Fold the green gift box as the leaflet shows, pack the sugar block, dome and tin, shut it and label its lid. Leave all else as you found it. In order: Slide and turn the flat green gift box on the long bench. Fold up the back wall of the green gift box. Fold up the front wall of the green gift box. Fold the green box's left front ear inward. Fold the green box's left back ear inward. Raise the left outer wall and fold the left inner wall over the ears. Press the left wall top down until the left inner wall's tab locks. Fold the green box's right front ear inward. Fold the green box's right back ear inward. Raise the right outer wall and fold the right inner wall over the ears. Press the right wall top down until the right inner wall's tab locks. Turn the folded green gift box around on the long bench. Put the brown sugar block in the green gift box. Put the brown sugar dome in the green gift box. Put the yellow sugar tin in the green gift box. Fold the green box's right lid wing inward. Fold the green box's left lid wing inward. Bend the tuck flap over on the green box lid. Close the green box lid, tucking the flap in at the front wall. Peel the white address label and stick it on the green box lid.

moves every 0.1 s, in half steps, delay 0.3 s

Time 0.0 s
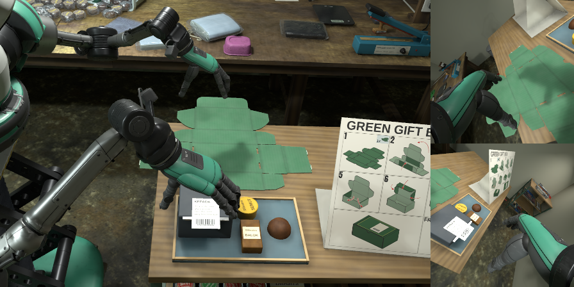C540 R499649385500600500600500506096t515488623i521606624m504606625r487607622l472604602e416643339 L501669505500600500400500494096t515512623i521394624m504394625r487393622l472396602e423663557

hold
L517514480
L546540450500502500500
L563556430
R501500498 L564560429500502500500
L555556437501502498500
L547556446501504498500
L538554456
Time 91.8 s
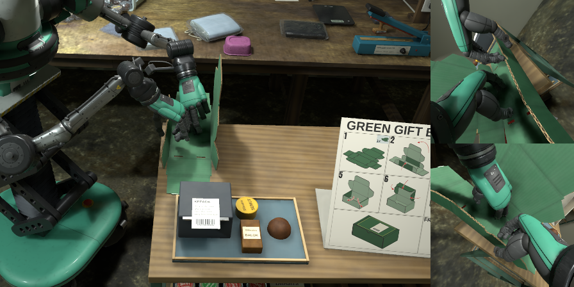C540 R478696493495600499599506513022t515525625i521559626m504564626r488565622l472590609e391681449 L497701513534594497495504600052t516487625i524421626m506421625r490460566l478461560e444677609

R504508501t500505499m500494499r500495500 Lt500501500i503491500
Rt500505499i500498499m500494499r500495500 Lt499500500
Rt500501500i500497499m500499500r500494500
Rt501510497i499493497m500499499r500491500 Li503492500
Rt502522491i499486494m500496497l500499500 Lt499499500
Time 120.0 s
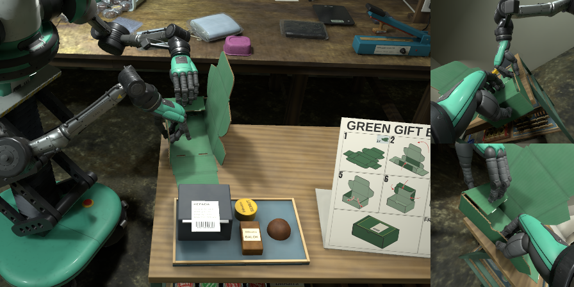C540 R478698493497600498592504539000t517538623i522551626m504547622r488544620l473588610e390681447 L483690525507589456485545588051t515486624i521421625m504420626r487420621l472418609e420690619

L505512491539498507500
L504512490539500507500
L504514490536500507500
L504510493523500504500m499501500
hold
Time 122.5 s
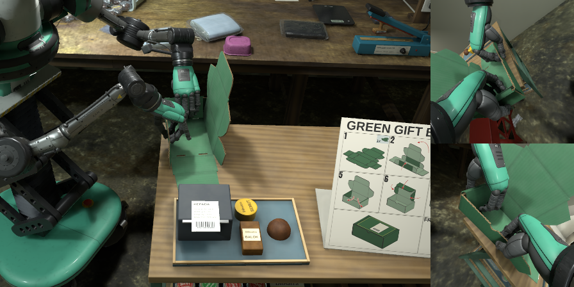C540 R478698493497600498592504539000t517537623i522551626m504547622r488544620l473588610e390681447 L484699524500600500483500599034t515477624i521430624m504428624r487430621l472428609e439681612

L500508506t500488497i500509498m500505499
L500506506499500502500r501504499l500502500
L500504506497500500500t501490498i499510498
L500504506
L502502507
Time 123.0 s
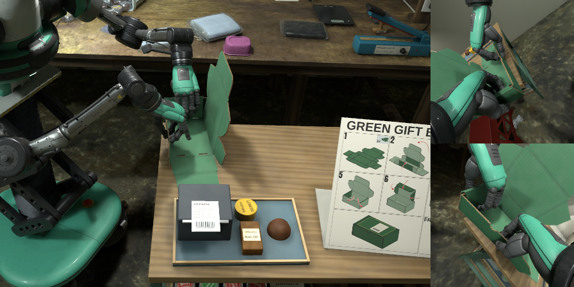C540 R478698493497600498592504539000t517537623i522551626m504547622r488544620l473588610e390681447 L483699526501600498483502599028t515472623i521430625m504429625r487430622l472432609e437681615

L502500507
hold
L502500504
hold
hold
L503500505t500493498m500506498
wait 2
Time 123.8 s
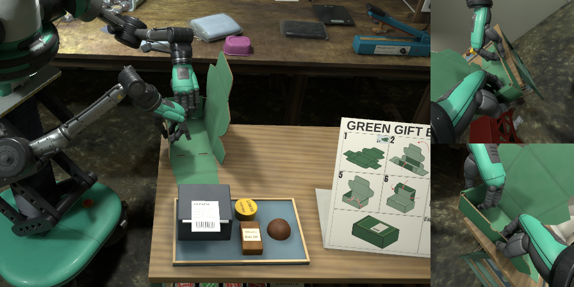C540 R478698493496600499592504539000t517537623i522551626m504547622r488544620l473588610e390681447 L483699526501600497483503599027t515471623i521429625m504429625r488430622l472432609e436681616

hold
L502500507t501484495i500516495m500508497r500506498
Lt502475491i500521494m500511497r500507498
L503500508i500521494
Lt502474490i499523493m501512496r500507498l500502500
Lt502473489i499524492m501514495l500503500
Li499525492r500507498
Lr501507498
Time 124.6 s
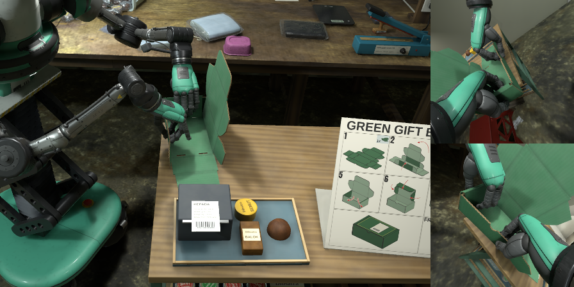C540 R478698493496600499592504539000t517538623i522551626m504547622r488544620l473588610e390681447 L483699527501600497483503599023t516468623i522430625m504430625r488431622l472432609e436681616

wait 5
L503500505500500500500
hold
hold
L502498504
L503498503
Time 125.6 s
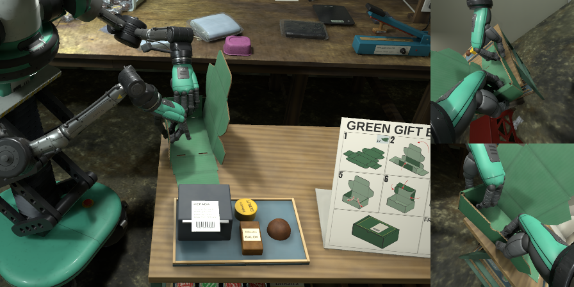C540 R478698493496600499592504539000t517537623i522551626m504547622r488544620l473588610e390681447 L483699527501600497483504599022t516468623i523431626m505431625r488432621l472435609e436681616

L503498503
L504496501
hold
L504496501
hold
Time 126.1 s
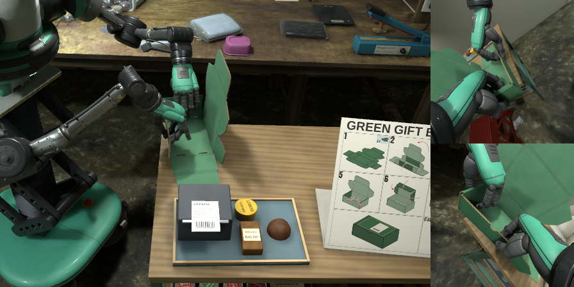C540 R478698493496600499592504539000t517537623i522551626m504547622r488544620l473588610e390681447 L483699527501600497483503599022t516468623i523432626m505431625r488432621l472435609e436681616

hold
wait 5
L503498503496498499500
L505498504491498498500
L505498504489500498500
L505498504487500499500
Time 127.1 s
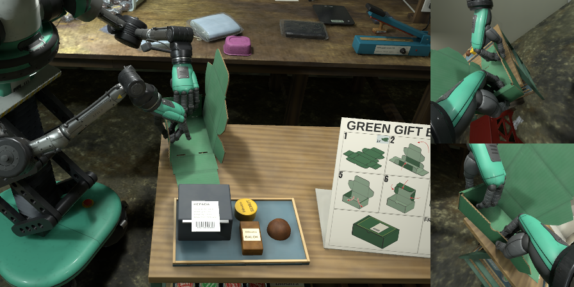C540 R478698493496600498592504539000t517537623i522551626m504547622r488544620l473588610e390681447 L483699526501600497483503599022t516469623i523432626m505432625r488433621l472435609e436681616

L505498504486500498500
L503500503487500497500
L503500503487500497500
L503500503489500498500
L503500503
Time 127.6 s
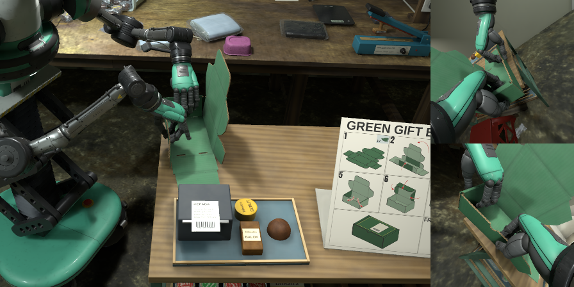C540 R478698493496600499592504539000t517537623i522551626m504547622r488544620l473588610e390681447 L483699527502599486483514598021t516469623i523433625m505433625r488433621l472435609e432682619

L503498503496498499500
hold
hold
L504500501t502474490i497523491m500512495r500506498l501503500
hold
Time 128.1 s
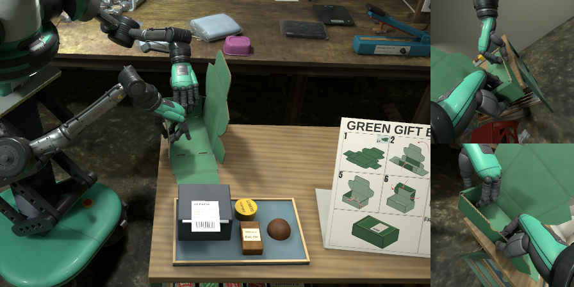C540 R478698493496600499592504539000t517537623i522551626m504547622r488544620l473588610e390681447 L483699527504598480483520596020t516468623i523433625m505433625r488433621l472435609e429683621

hold
hold
R497518497t501515494i498489495m500499499r500499500 Ll501501499
R497512497t499500500i500499500m500499500r500499500
R498504499t500499500i500501500m500501500r500501500
R498498499t500499500i501501500m500502500r500502500l500502499
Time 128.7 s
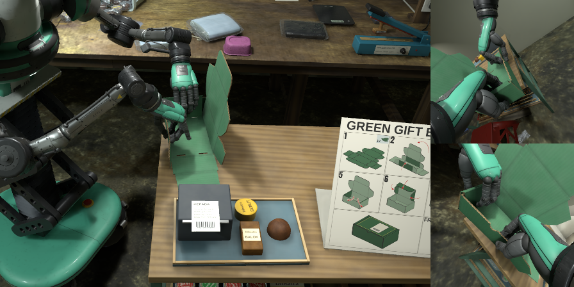C540 R478698493496600499592504539000t517538623i522551626m504547622r488544620l473588610e390681447 L483699527504598480483520597020t516469623i521434625m504433625r488434621l472436610e429683621

R500496500t500499499i500502500m500503500r500504500l500503499
R498494499t500498499i501506501m500503500r500504500
R501478493499506502500t499492500i501514499m500512502r499513501l500508497
R505458488499514502500t498485501i500521498m500517503r499524503l499512495
R509444487499516502500t498482501i499525496m500521502r498523502l500510496
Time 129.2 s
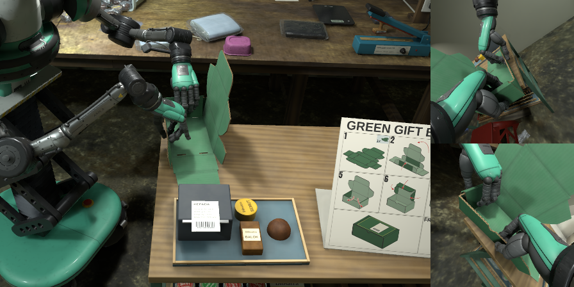C540 R477698493495600498592505539002t517534623i522552626m504550622r488545620l473588610e390681447 L483699527504598480483520597020t516469623i521434625m504434624r488434621l473436609e429683621

R512448486503518503500t499482501i499520499m500520502r500518500l501506497 Lt501471489i500521492m500509496r500503500
R527466478516524506500m500515501r500515499l501504498
R542488467529530509500t500495500i500503501l500504498
R550502461538534512500t500501500r500506499e511490502
R550504464540534511500e509484489 Lt501471488r501504499
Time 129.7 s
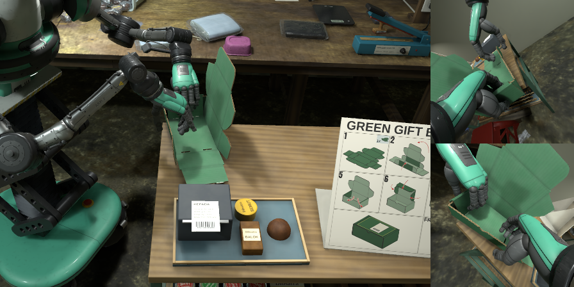C540 R479688490493600499595507529047t515515624i521579624m504574625r487572623l472600605e394677447 L484699527504598480483520596020t516470624i521435625m504435624r488436620l473437609e429683621

R550502464539536510500e509484492
R548502463539536510500e510484495
R547502464539534510500e510482495
R544502464537532509500e508482491
R530502478523522504500l500499501e505488494
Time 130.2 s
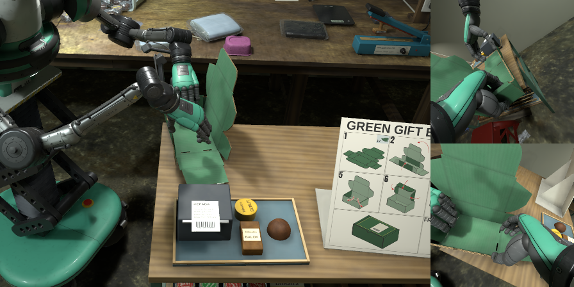C540 R491687483488594532599512502057t515511624i521583625m504582625r487582621l472604602e398673447 L484699527504598480483520596020t517470624i521435625m504435624r488437621l473437609e429683621

Rl500498501
Rl500497502
Rl500497502
R500500500500500500500l500497502
Rl501497502 Lt499471488r500504499
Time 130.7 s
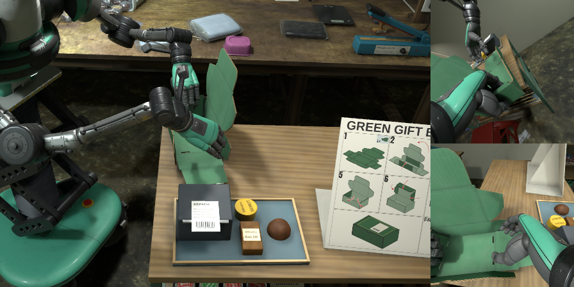C540 R500687477492582556597520484056t515512624i521583625m504582625r487583621l472603603e400670446 L484699527504598480483520596020t516470624i521435625m504435624r488437621l473437609e429683621

R517498499496510499500l501497502
R544496498485528495500l500496502
R567498500484534494500l500497501
R575502499492524493500l500497501
R568510498507508492500l500497501
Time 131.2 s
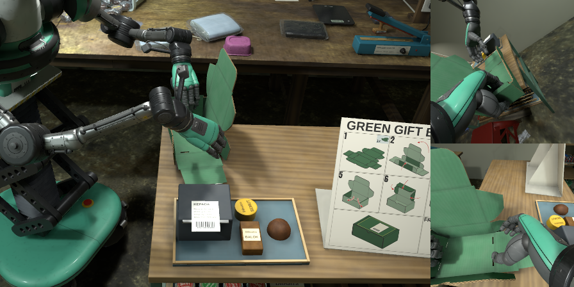C540 R501687477494583555596519482056t515512624i521583625m504582625r487583621l472597606e400669446 L484699527504598480483520596020t516470624i521435625m504435624r488437621l473437609e429683621

R554520496522490493500l500496502
R533526499531482492500l500496502
R510526506529484494500l500496501
R496522517525488495500l500498500
R488518529524490497500l500497500
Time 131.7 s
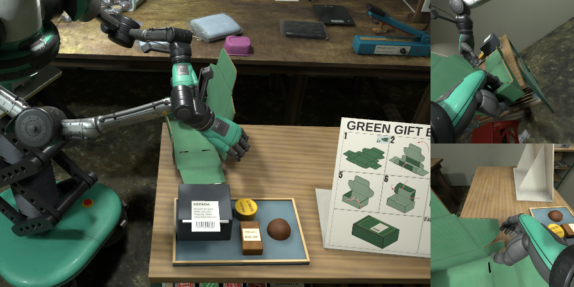C540 R518689477505583556594515469056t515512624i521583625m504582625r487583621l472592608e409662454 L484699527504598480483520596020t516470624i521435625m504435624r488436621l473437609e429683621

R482516540524490497500
R475516550524490497500l500497500
R478512544518492497500
R487504524
R495500506503498500500
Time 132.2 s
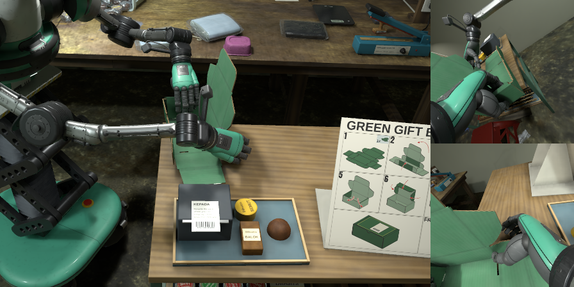C540 R517694483500567574597517485056t515512624i521582625m504582625r487583621l472586609e409664458 L484699527504598480483520596020t516470624i521435625m504435624r488436621l473437609e429683621

hold
hold
Rt500505500i500495500m500495500r500495500l500494500
hold
Rt500505500i500495500m500495500r500495500l500495500
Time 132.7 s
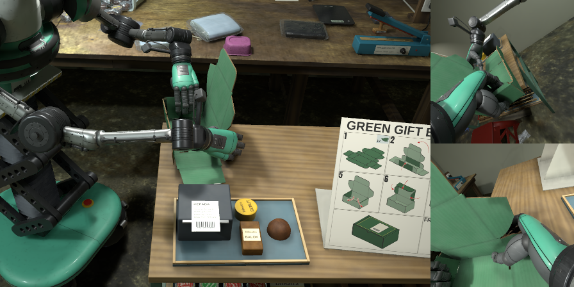C540 R514695489498560580598517490056t515512624i521583625m504582625r487583621l472585609e407669459 L484699527504598480483520596020t516470624i521435625m504435624r488436621l473437609e429683621

Rt500504500i500495500m500495500r500495500l500494500
Rt500504500m500495500r500495500l500494500
Rt500504500i500495500m500495500r500495500l500495500
Rt500504500i500496500m500495500r500495500l500495500
Rt500504500i500496500m500495500r500496500l501495500
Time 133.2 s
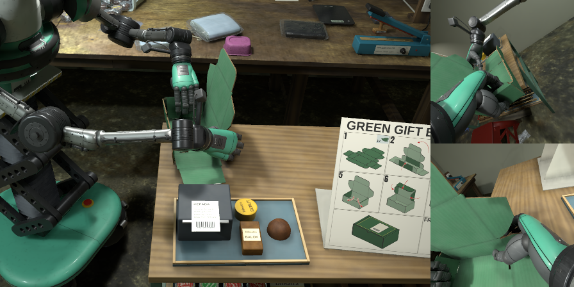C540 R514695489498560580598517490044t515517624i521576625m504576625r487576621l472577609e407669459 L484699527504598480483520596020t516470624i521435625m504435624r488436621l473437609e429683621

Rt499504500i500496500m500495500r500496500l501495500
Rt499504500i500496500m500495500r500496500l500495500
Rt500504500i500496500m500495500r500496500l500495500
Rt500505500i500496500m500495500r500496500l500495500
Rt500505500i500496500m500495500r500496500l500495500
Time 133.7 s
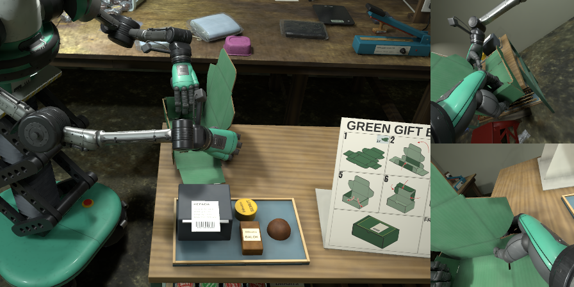C540 R514695489498560580598517490031t515523624i521569625m504568625r487569621l473568609e407669459 L484699527504598480483520596020t516470624i521435625m504435624r488436621l473437609e429683621

Rt500505500i500496500m500495500r500496500l500495500
Rt500499500i500496500m500495500r500496500l500495500
Ri500496500m500494500r500496500l501500500
Ri500495500m500494500r500496500
Ri500495500m500494500r500495500l500502500
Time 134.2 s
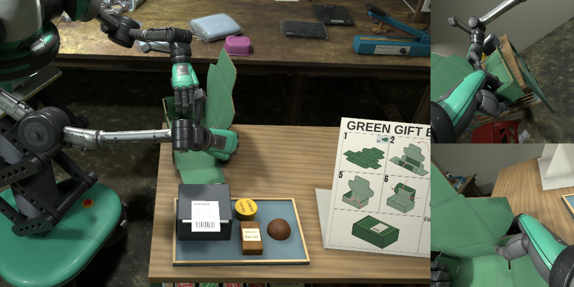C540 R514695489497560580598517490018t515529625i521563625m504560626r487562621l472561609e407669459 L484699527504598480483520596020t515470624i521435625m504435624r488436621l473437609e429683621

Ri500495500r500495500
Ri500495500r500495500
Ri500495500r500495500
Rt501509498i499497499m500498499
Rt502523494i499491496m501495497l500499500
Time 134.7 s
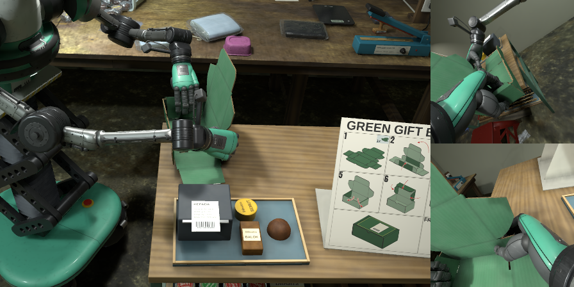C540 R514695489497560580598517490012t515527625i521556625m504551626r487555621l472561609e407669459 L484699527504598480483520596020t515470624i521435625m504435624r488436621l473437609e429683621

Rt500506499i500498499m500499499r501498500l500495500
Rt501515495i500494498m500496498r501497499l500489500 Lt499472489i499522491m501508497r500505498
Rt503526489i499489495m501492496r501494497l501492500
Rt504533485i498486493m501491495r501494497l502498499
Ri498488494m501491495l502498499
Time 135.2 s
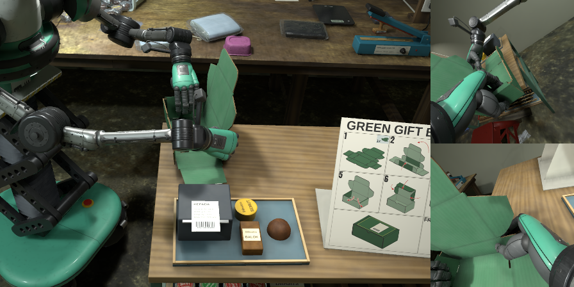C540 R514695490497560580598517490001t515532624i521548623m504549625r487552622l472559609e407669459 L484699527504598480483521596020t516470624i521435625m504435624r488437621l473437609e429683621

R498498499t504532485i497487494m501490495l500499500 L497500500500502500500
Rl500499500
R498500499l500498499
Rr501496498l501498499
hold
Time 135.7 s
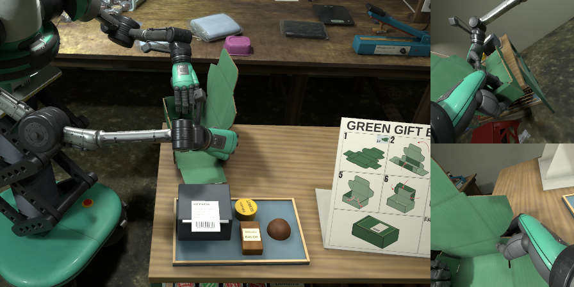C540 R514695490497560580598517490000t515534623i521546623m504548625r487550621l473552609e407669459 L484698527504598480483521596020t516470624i522435625m505435624r487437621l473437609e429683621

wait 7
Rm503489494r500497499
hold
hold
hold
hold
hold
hold
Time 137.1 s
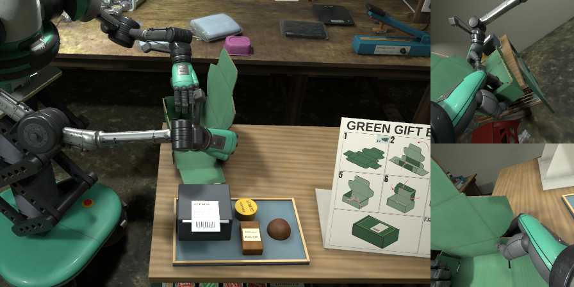C540 R514695489497560580598517490000t515534623i521545624m504548625r487550622l473552609e407669459 L484699527504598480483520596020t515470624i522435625m505435624r487437621l473437609e429683621

hold
R501506498502500501500 L498500499503500500500t499485495i499511496m500504498r500502499
R500514497504500501500 L500500497506500502500t500501500i500501500m500501500r500501500
R500518497504502501500 L500502497509502502500i500499500m500499500r500499500l500499500
R501520498504502501500 L500502500509502502500
R503518500503502503500i498487493m502489493r501495498l501499500 L500504500507500501500l500499500
R501522498503500503500 L500504500506500502500
R497522497504500495500 L500506500506500502500
R494522495502502489500 Lt500499500i499501500m500498501r500499501l500497501
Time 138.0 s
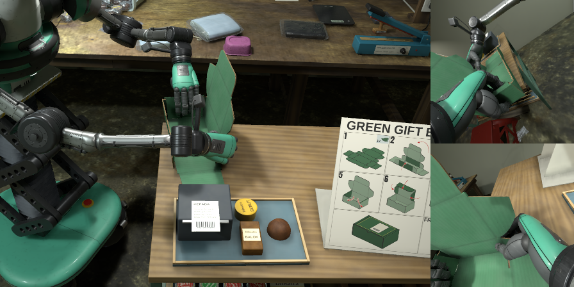C540 R513697489497557582598517491000t515533623i521545623m504547625r487550622l473551609e407669460 L483698527503599485483515597025t516473624i522433625m505433624r487435621l473436609e432682619

R491522495503502484500m502492495r501496498l499499500 Lt500495499i499503499m500499500l500499501
R488522495503502484500 Lt500491498i499505499m500501500r500501500
R488522495503500484500 Lm500503500r500503499
R487522494503500484500 Li500506499
R487522494503500484500 Li500505499
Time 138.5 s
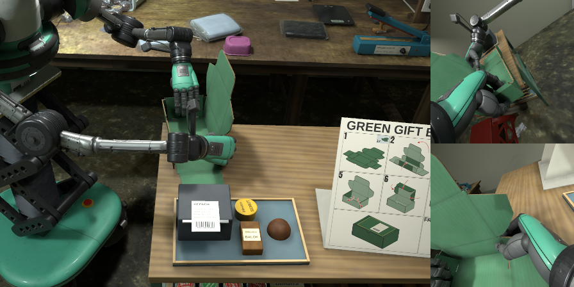C540 R513697489502554584599509492000t516534623i520546624m502547625r487549621l473551609e405673460 L483699527502599488483512598025t515472624i521432625m504432625r487434622l473434609e433682619

R487520494502502486500 Lt501494499i500504499l500501500
Lt501496500i500502500m500501500r501501500
R493518496500500497500t500528487i499482491l500499500 Lt501497500m499500500
Lt501497500i500501500
R497518497 Lt501498499i500501500m500499500r500501500
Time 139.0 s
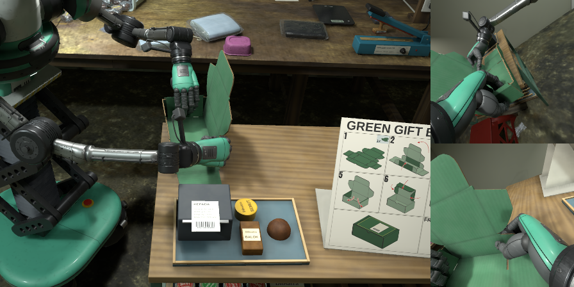C540 R511697488511550586599493492000t519537623i520549625m502548625r488548621l473550609e400680460 L483699527502599488483512598022t514471624i521434625m504433625r487434621l473435610e433682619

Li500499500
Lt501499500
hold
Rt499527487i498480490m503490495l500499500 Lt502497500i500502500
Lt502495499i500503499r500502499
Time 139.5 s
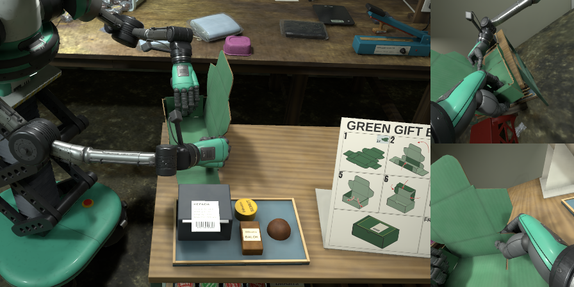C540 R511698488511549587599491492000t519537623i521550625m502548625r488548621l473549609e399680461 L483699527502599489483512598025t514472624i521433626m504432625r488434622l473435610e433682619

R497520497 Lt502490498i500505499m500502500
R497524497 Lt502486496i500507498m500503499r500503499
R498526499499502504500 Lt502486496m500503499
R498528499t500528486i498482491m503491495l500499500 Li500507498m500503499l500501500
R498528499 Lt502488497
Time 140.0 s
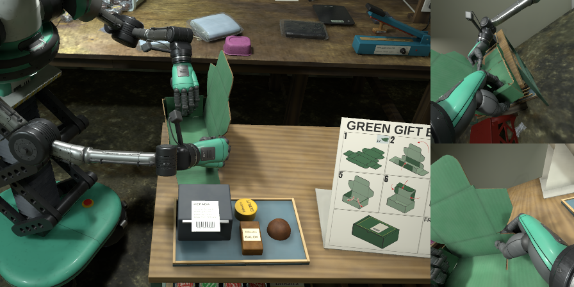C540 R511698488511549587599491492000t519537623i521550625m502548625r488548621l473548609e399680461 L483699527502599489483512598023t515471624i521434625m504433625r487434621l473435610e433682619

R498526499499500502500 Lt502489497i499506499
R496524499500500497500
R493524496499502492500
R490524496499502489500 Lt501490498i500505499m500501500
R490524496502502489500 Lt501491498i500504499
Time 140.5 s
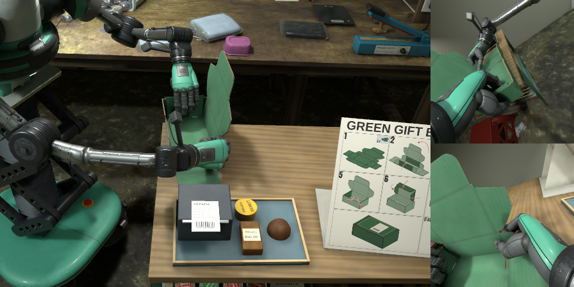C540 R511698488512549587599491492000t522538622i522550625m507548625r488548621l473548609e399680461 L483699527502599489483512598021t515470624i521434625m504434625r487435621l473436610e433682619

R489524498502500489500 Lt501492498
R487522497502500489500 Lt501493498i500503499m500501500
R487522497502500489500 Lt501494499i500502500r500501500
R490522499502502489500 Lt502494499i500501500m499500500
R493522502501502493500
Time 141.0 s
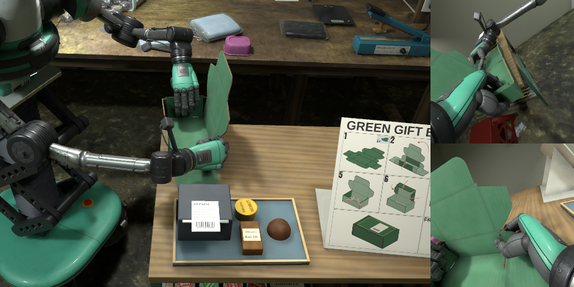C540 R510699488517545587597479491000t523540622i523552626m507548625r488546620l474547609e396683462 L483699527502599489483512598022t515471624i521435625m504434625r487435621l473436610e433682619

Lt502494499m500499500
Lt502495499i500500499m501500500
Lt502496499
hold
Lt502492498i500502500m500501500
Lt502488497i499505499m500502499
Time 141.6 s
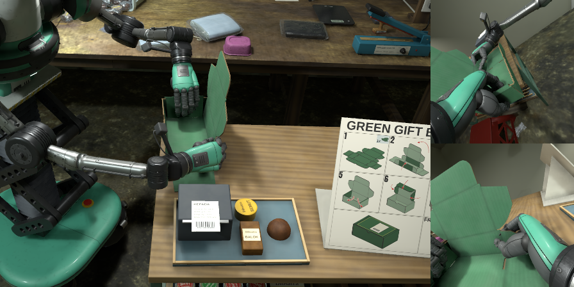C540 R509699487521542588596472491000t523540621i523553626m507548625r488545620l474547609e395686463 L483699527502599489483512598023t515472625i521434625m504433625r487435622l473436610e433682619

Lt502487496i499506499r500502499
Li500504499
Lt502489498
Lt502490498
L503498497t501494499i500502500r500501500
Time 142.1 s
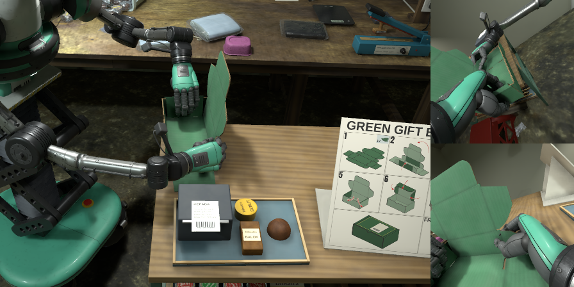C540 R509699487521542588596472491000t523540621i523553626m507548625r488545620l474547609e395686463 L483699527502599489483511598020t515470624i521436625m504434624r487435621l473436610e433682619

Lt500499499i499500500r500501500
L503496497t500501500i500499500m500499500r500499500l500499500
L501496498t500501500i500498500m500498500r500498500l500498500
L500496500t500501500i500498500m500497500r500497500l500497500
L500496500t500501499i500498500m500497500r500497500l500497500
L503496500t501507499i500493500m500493500r500492500l500490500
L503496500t501509500i500491500m500493501l500489500
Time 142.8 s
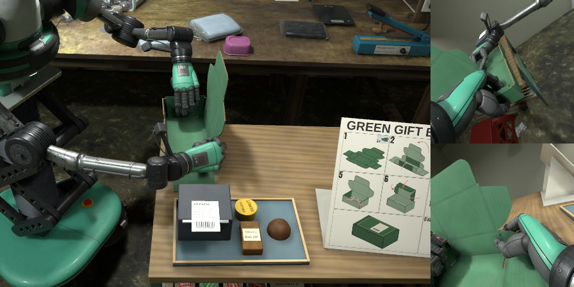C540 R508699487521542588596472491000t523540621i523552626m507548625r488545620l474548609e394686463 L483698527502599489483512598025t515474625i521434625m504433624r487434621l473435610e433682619

Lt500506501i500491500r500495500
Li500495500m500497501
Li500501500r500499500
hold
hold
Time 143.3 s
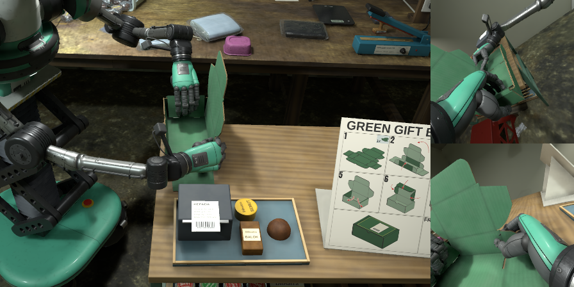C540 R508699487521542588595472491000t523540621i523552626m507548625r488545620l474548609e394686464 L483697527502599488483512598043t515482624i521424625m504425625r487425621l472423610e433681619

hold
R493520502e488506492
R490520502e485508487 Lm500500499
R487520502499500502500e484510488
R487520502e485510490 L500500500
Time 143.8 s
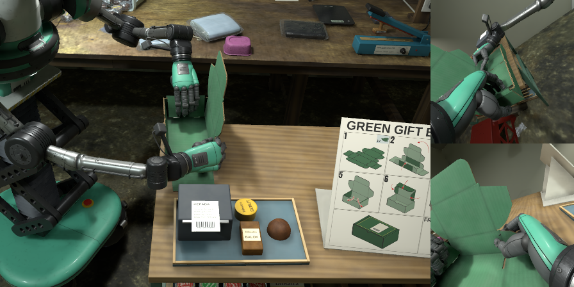C540 R508699487521542588595472490000t523540621i523552626m507548625r488545620l474548609e394686464 L483697527502599488483512598044t515482625i521424625m504423626r487424621l472423610e433681619

R487520502t496524489i497480491m498489494r501497499l499500499e485510490
R486520501e485508490
hold
Rm499488493
hold
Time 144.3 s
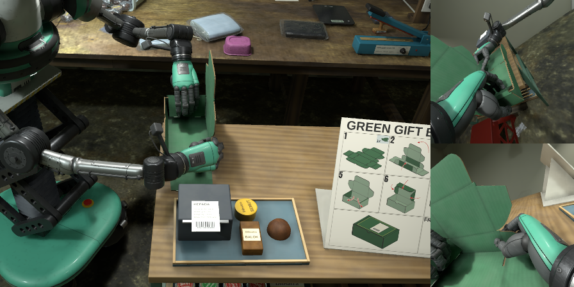C540 R506699487522542588595471491000t523541621i521552626m506550626r488548621l474548608e392687460 L483697527502599488483512598044t515482625i521424625m504423625r487424621l472423610e433681619

Lt501499499
Ri500479490m499487493r500497498l499501501
Lr501500500
Lm500501501
Lt500497500i500501500m500500501l500504500
Rt496517492i499484493m499490494r501498499l498500500 Lt500492499i500504500m500501500
R497516500t498506498i500495498m499497498r500499500l499500500 Lt501489498i500505499m500502499r500501500
R500512500t500499500i500501500m501500500r500501500l500501500 Lt501492499i500503499
R500506500m502501500r500501500l499501500 Lt500494500i500502500l500501500
